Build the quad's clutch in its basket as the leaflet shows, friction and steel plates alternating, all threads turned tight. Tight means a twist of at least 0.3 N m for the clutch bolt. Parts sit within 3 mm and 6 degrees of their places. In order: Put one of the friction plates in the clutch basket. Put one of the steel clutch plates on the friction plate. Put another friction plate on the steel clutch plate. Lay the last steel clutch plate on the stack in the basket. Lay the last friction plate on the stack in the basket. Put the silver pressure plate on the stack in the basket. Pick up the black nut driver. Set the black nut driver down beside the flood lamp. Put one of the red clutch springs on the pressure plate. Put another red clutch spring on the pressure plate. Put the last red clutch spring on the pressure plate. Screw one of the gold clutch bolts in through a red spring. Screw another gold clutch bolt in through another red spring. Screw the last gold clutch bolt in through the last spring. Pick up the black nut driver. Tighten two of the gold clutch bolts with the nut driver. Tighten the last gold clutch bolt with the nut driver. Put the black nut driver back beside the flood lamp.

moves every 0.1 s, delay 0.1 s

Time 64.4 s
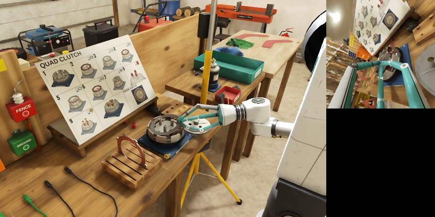C533 R516631427401517498517599499000t500493699i504503699m496503699e656607372

hold
hold
R500499499t500508497i489494495m510494496
R500498499t500501500i500500501m500500501
R501498499t500499500i501500500m499500500
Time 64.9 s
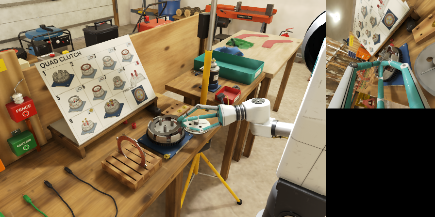C533 R516631427401517498517599499000t500493699i504503699m496503699e656606372

R502497499t500498500i501500500m499500500
R504498499t500498499i501500499m499500499
R507497500t500498499i502501499m498501499
R511496500t500498500m497501499
